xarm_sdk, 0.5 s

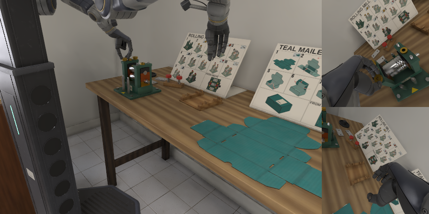R 375 -373 247, 0 0 -100, 94 35 0, 44, tips 15 17 124, 22 76 126, 4 76 126, -13 76 121, -27 78 109. L 407 106 179, -1 1 -100, -96 29 1, 18, tips 16 -31 124, 24 -64 125, 6 -64 125, -10 -42 57, -22 -41 51. Base. Camera -405 -717 411, 74 54 -41, 59 -81 0
right.set_servo_cartesian([374.7, -373.4, 247.4, 179.9, 0.1, 110.5])
right.set_gripper_position(386)
right.move_thumb(15.0, 17.5, 124.2)
right.move_index(21.5, 76.0, 125.7)
right.move_middle(4.1, 76.1, 125.7)
right.move_ring(-12.7, 76.3, 121.2)
right.move_little(-27.4, 78.3, 109.0)
left.set_servo_cartesian([407.3, 105.8, 178.7, 179.4, 0.5, -106.9])
left.set_gripper_position(159)
left.move_thumb(16.1, -30.8, 124.0)
left.move_index(23.7, -64.0, 125.2)
left.move_middle(6.4, -63.5, 125.1)
left.move_ring(-10.2, -41.6, 56.8)
left.move_little(-21.6, -40.6, 51.3)
base.move(0.0, 0.0, 0.0)

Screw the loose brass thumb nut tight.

right.set_servo_cartesian([374.8, -373.4, 247.2, 180.0, 0.1, 110.5])
right.move_thumb(15.2, 17.3, 124.2)
right.move_index(21.5, 76.7, 125.6)
right.move_middle(4.2, 76.2, 125.7)
right.move_little(-27.4, 78.4, 109.0)
left.set_servo_cartesian([407.7, 105.5, 178.3, 179.5, -0.1, -143.2])
left.set_gripper_position(26)
left.move_thumb(15.8, -43.5, 120.4)
left.move_index(22.7, -58.0, 123.2)
left.move_middle(6.4, -57.3, 123.0)
left.move_ring(-9.9, -42.9, 55.4)
left.move_little(-21.6, -41.6, 51.3)
base.move(0.0, -0.1, 0.0)
